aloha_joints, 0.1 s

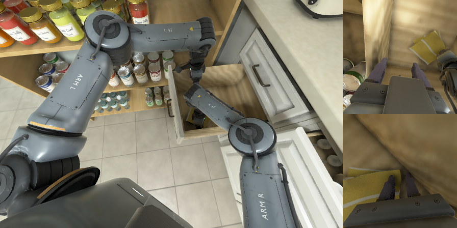R joints 86 -16 -130 53 -82 27 59, 452 -33 483, -25 -36 -90, -95 -7 29, 29. L joints 102 16 -114 64 -71 19 89, 625 136 640, 5 -7 -100, -79 -62 0, 70. Torso joints 317. Base. Head 31 69. Camera 208 29 1184, 31 19 -93, 52 -85 0
[1.777, 0.275, -1.987, 1.125, -1.236, 0.336, 1.546, 0.74, 1.508, -0.286, -2.272, 0.929, -1.428, 0.467, 1.035, 0.31, 0.317, 0.000, 0.000, 0.000, 0.548, 1.201]

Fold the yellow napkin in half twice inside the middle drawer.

[1.778, 0.275, -1.987, 1.124, -1.237, 0.336, 1.545, 0.74, 1.563, -0.283, -2.298, 0.987, -1.396, 0.512, 1.060, 0.31, 0.317, 0.000, 0.000, 0.000, 0.547, 1.201]
